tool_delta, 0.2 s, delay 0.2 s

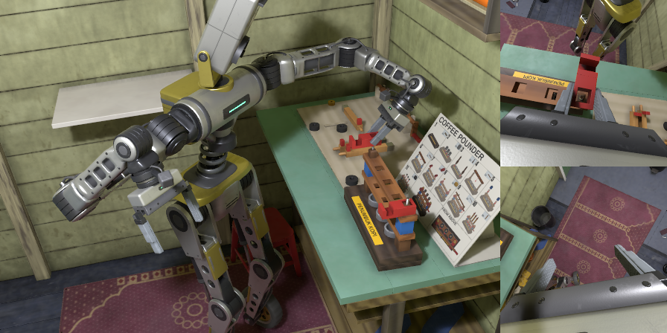R -206 740 854, 33 91 -26, -62 0 -78, 110. L 321 906 1442, -64 77 -9, -14 0 99, 35. Base. Camera 1162, -4 57 82, 100 7 0

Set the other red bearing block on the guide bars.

R500500500500500500500 L485500519500500500490 B500500500
